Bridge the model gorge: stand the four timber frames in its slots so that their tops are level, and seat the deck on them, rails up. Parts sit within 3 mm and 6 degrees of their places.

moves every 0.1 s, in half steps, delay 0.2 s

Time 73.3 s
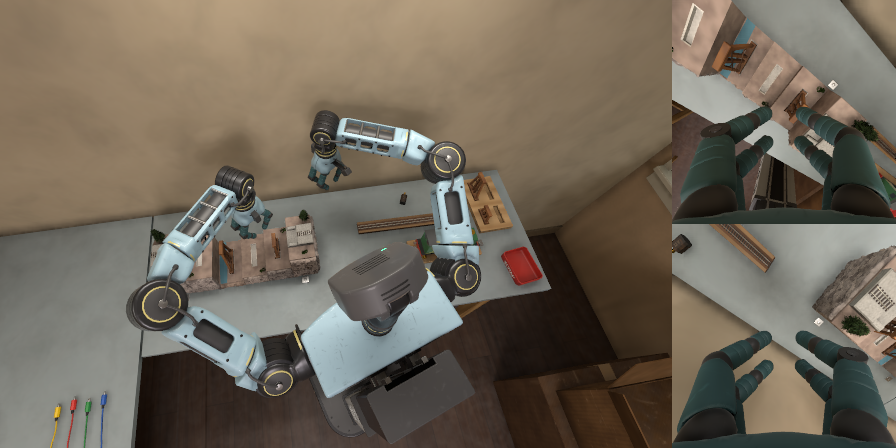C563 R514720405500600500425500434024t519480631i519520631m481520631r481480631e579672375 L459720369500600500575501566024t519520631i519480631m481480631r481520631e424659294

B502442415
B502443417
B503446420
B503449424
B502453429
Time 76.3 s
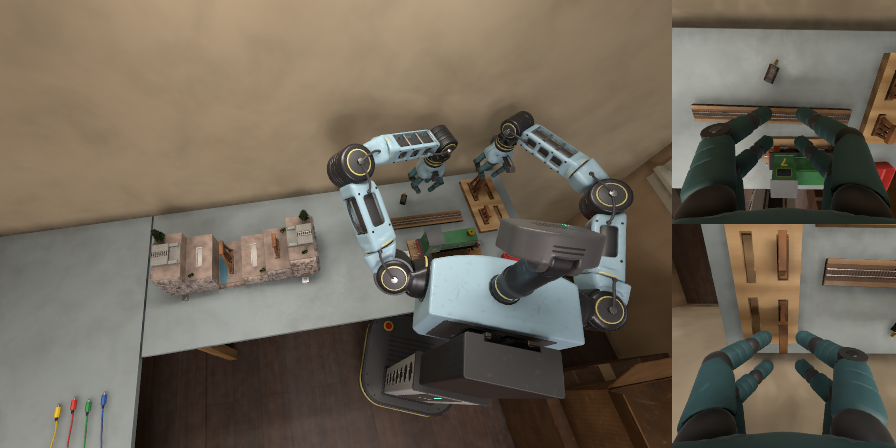C563 R633745423500600500402500483024t519480631i519520631m481520631r481480631e670685356 L574741406500600500599500516024t519520631i519480631m481480631r481520631e509667369

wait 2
R502510496
R502522496501500498500
R502534496
R502538496
R502534496
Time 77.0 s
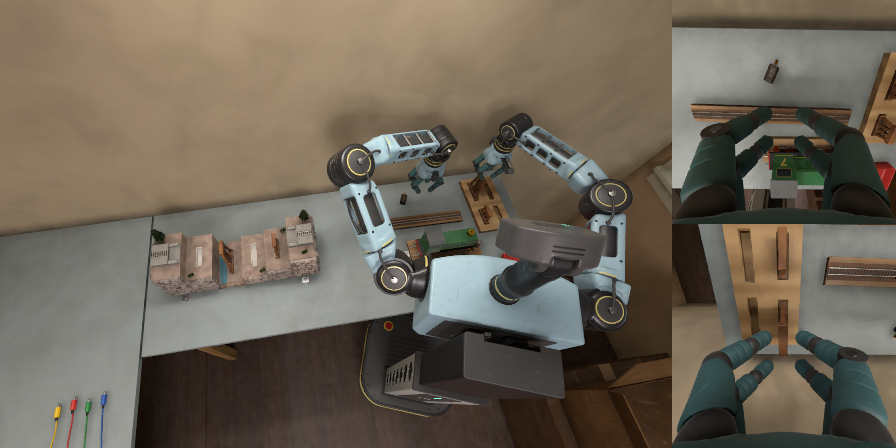C563 R633748423500600500402500483024t519480631i519520631m481520631r481480631e670686356 L574741406500600500599500516024t519520631i519480631m481480631r481520631e509667369

R502528496
R502516496
hold
hold
hold
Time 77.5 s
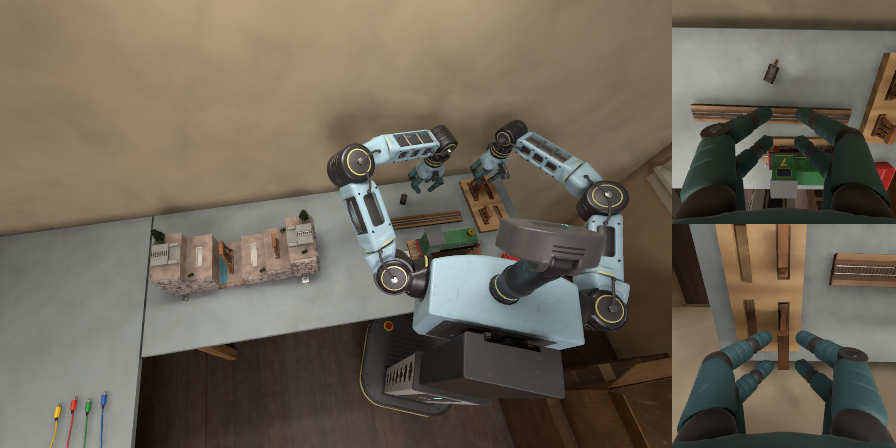C563 R633753423500600500402500483024t519480631i519520631m481520631r481480631e670689356 L574741406500600500599500516024t519520631i519480631m481480631r481520631e509667369

Rt500504500i500496500m500495500r500504500
hold
Rt500504500m500494499
Rt500504500i500496500m500494499r500504500
Rt500504500i500496500m500495500r500504500
Rt500504500m500496500r500504500
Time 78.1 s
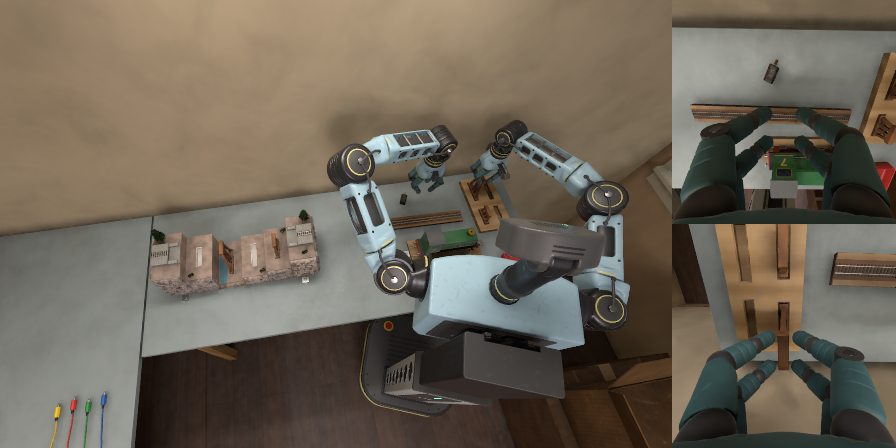C563 R633753423500600500402500483016t519484631i519516631m481515631r481484631e671689356 L574741406500600500599500516024t519520631i519480631m481480631r481520631e509667369

Rt500504500i500496500m500496500r500504500
Rt500501500i500496500m500501500r500499500
Rt500503499i500495498m500494498r500505498
Rt500509496i500486494m500485493r500515494
Rt500515492i500478488m500476487r500524488
Rt500516492i500477488m500476487r500524488
hold
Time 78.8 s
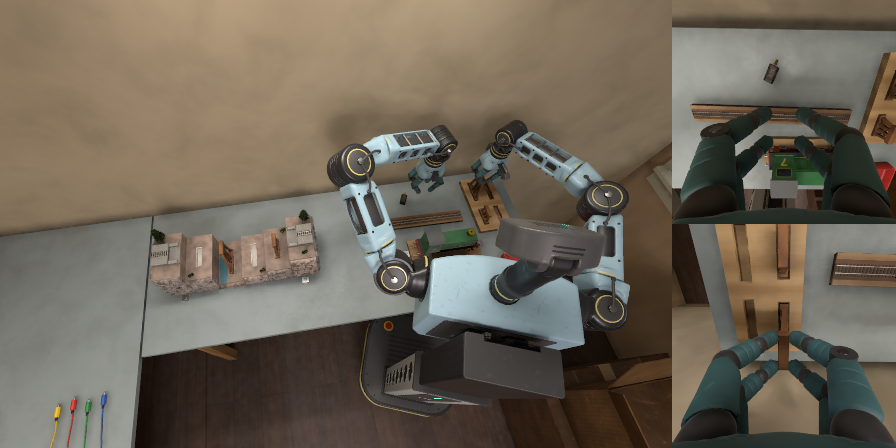C563 R633753423500600500402500483007t519489630i519512630m481511630r481488630e670689356 L574741406500600500599500516024t519520631i519480631m481480631r481520631e509667369

Rr500523488
R501494498
R501476498
R501452498502498501500
R502416496502492501500
R503388493500484500500 L504498495
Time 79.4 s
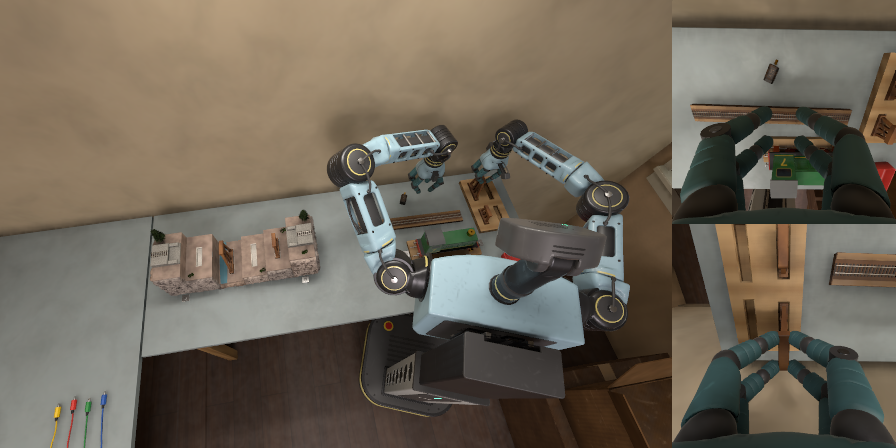C563 R633750423500600500402500482006t519489630i519511630m481510630r481488630e670687356 L574741406500600500599500516024t519520631i519480631m481480631r481520631e509667369

R510368487500476500500 L527498492
R520364478500472500500 L555498489
R539374460500470500500 L588498484
R562390444500470500500 L611498481
R581418424498470499500 L626498477e608494523
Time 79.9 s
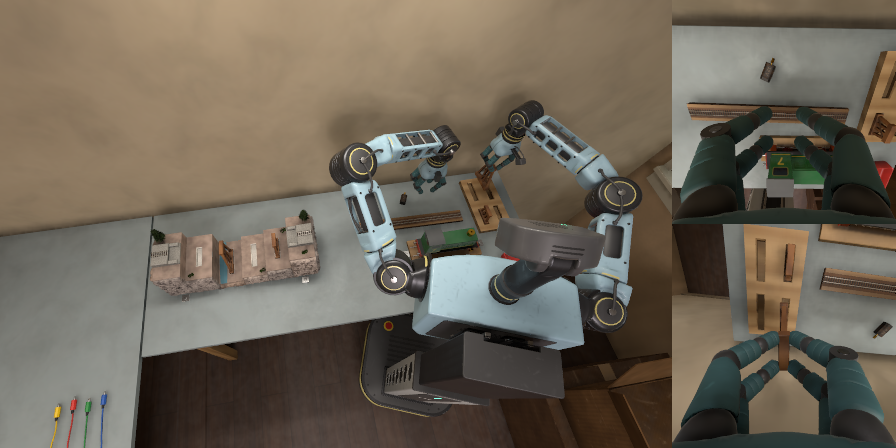C563 R634728421500600501405500469006t519489630i519511630m481510630r481488630e672677352 L579741405500600500599500516024t519520631i519480631m481480631r481520631e515666371

R596446411498470499500 L630498477500498500500e615498518
R602474403498470499500 L631498475e619504513
R606494398498470499500 L630498477e619514508
R606506398497470501500 L630502477e619522502
R606510398497470501500 L630508478e620530496
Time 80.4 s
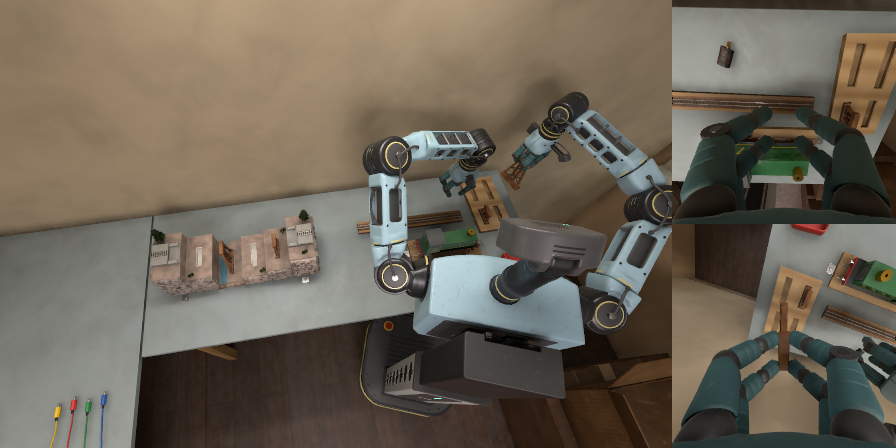C563 R652714405500600501414501450006t519489630i519511630m481510630r481488630e693672338 L605740401499600500599501517024t519520631i519480631m481480631r481520631e538666375

R606512398497472501500 L626522477e618540491
R604512397498472499500 L617538477e613550486
R600512402498472499500 L593558482e595556487
R592510409498474499500 L567572488
R574508426498478499500 L536572494
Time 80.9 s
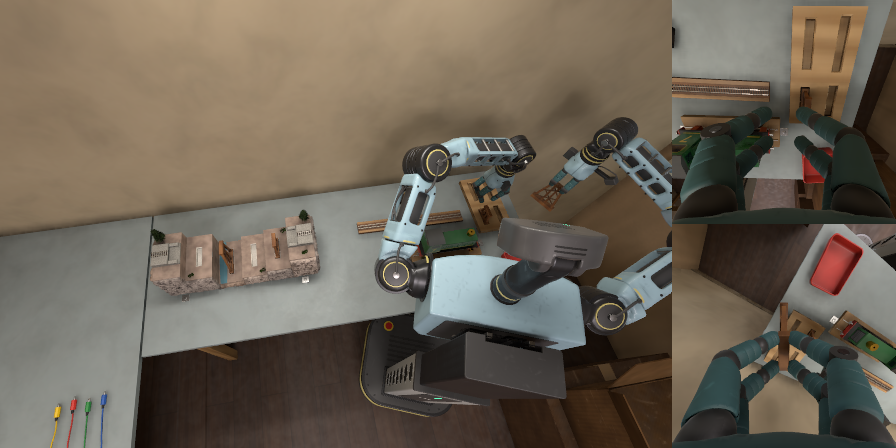C563 R674716385499600502426500433006t519489630i519511630m481510630r481488630e711679316 L631745397499600499599501517024t519520631i519480631m481480631r481520631e562674373

R555506444496484498500 L514560498
R531504465496490498500 L501538498501498498500
hold
hold
hold
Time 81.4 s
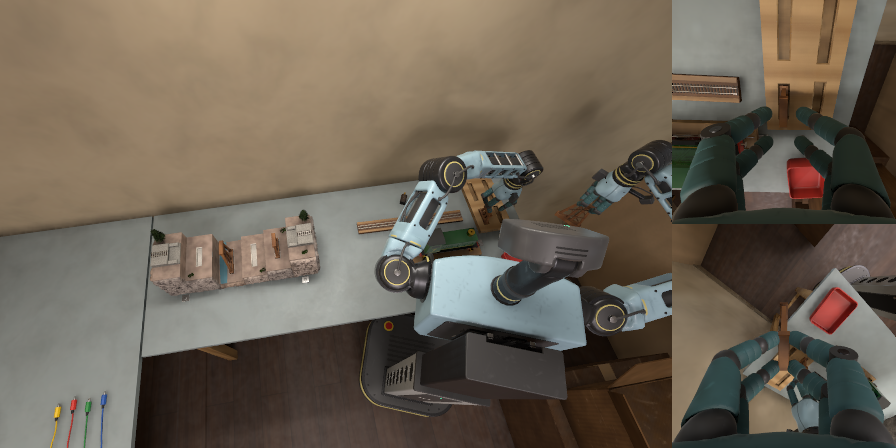C563 R688717372499600500436500424006t519489630i519511630m481510630r481488630e717685305 L638757395499600500598501518024t519520631i519480631m481480631r481520631e568681373

hold
L498498499
hold
R496498498
R496498500
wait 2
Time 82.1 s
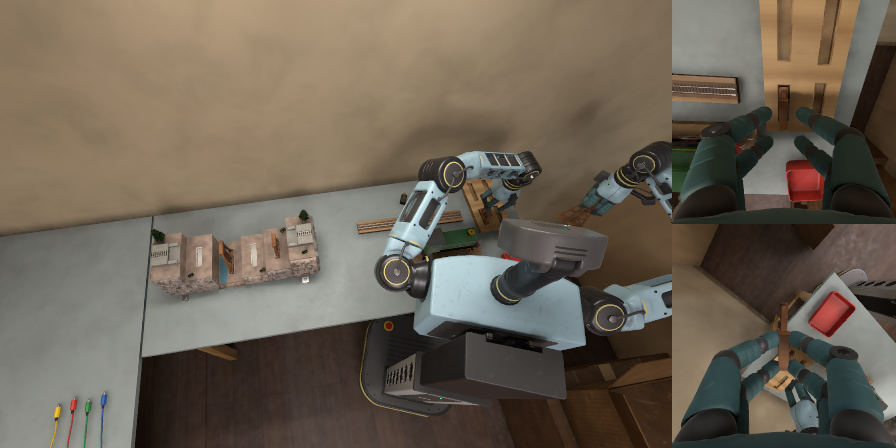C563 R688717372499600500435499424006t519489630i519511630m481510630r481488630e717685305 L638757396499600500598501518024t519520631i519480631m481480631r481520631e568681373

hold
L496510498501502498500
Rt500514494i500477487 L495522498501504498500
R496498498 L495534498
L495540498
L496536498
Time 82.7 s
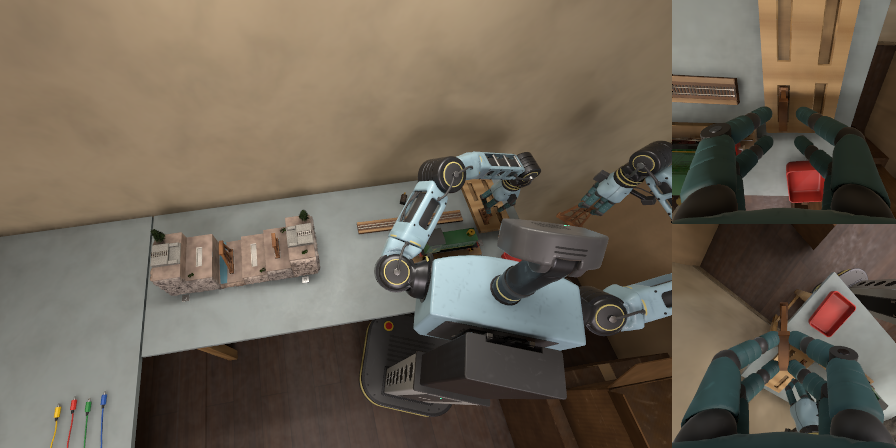C563 R688717372499600500435499424006t519489630i519511630m481510630r481488630e717685305 L638760396500600500599500516024t519520631i519480631m481480631r481520631e567682373

L498528499
hold
L496506498
hold
L497500497
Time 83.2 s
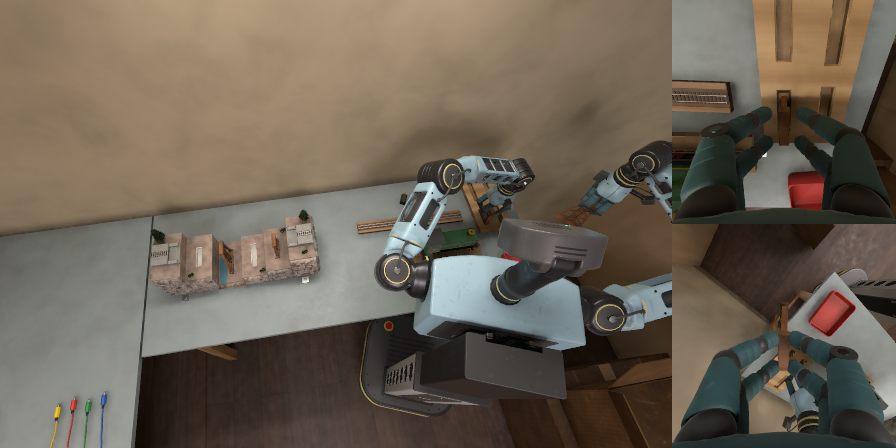C563 R688717372499600500435499424006t519489630i519511630m481510630r481488630e717685305 L638765396500600500599500516024t519520631i519480631m481480631r481520631e568685374

hold
hold
Lt500495500i500505500m500505500r500495500
hold
Lt500495500i500505500m500505500r500495500
Lt500495500i500505500m500505500r500495500
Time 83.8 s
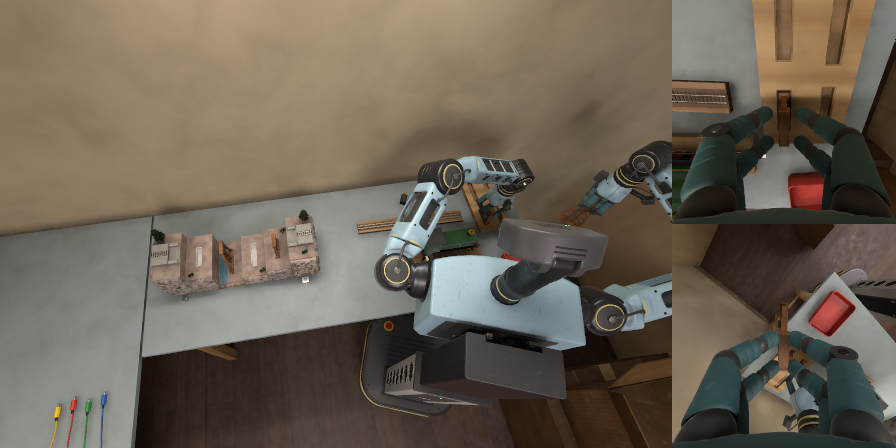C563 R688717372499600500435499424006t519489630i519511630m481510630r481488630e717685305 L638766396500600500599500516018t519517631i519483631m481483631r481517631e568685374

Lt500495500i500505500m500505500r500495500
Lt500495500i500505500m500505500r500495500
Lt500499500i500501500m500502500r500497500
L496498498t500494497i500510496m500509496r500490496
Lt500487494i500519491m500519491r500481491
Lt500483491i500526486m500526486r500475486
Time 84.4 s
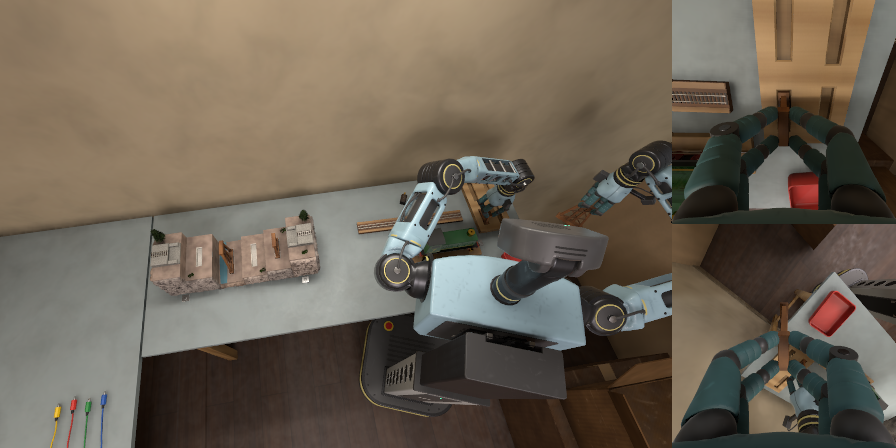C563 R687717372499600500435499424006t519489630i519511630m481510630r481488630e717685305 L638766395500600500599500516009t519512632i519487632m481487632r481513632e568685374

Lm500525486
L498496499
R485494500503492499500 L498484499
R461488505503480499500e492484518 L498464499t500485493
R434480510500468500500e486472533 L495434498
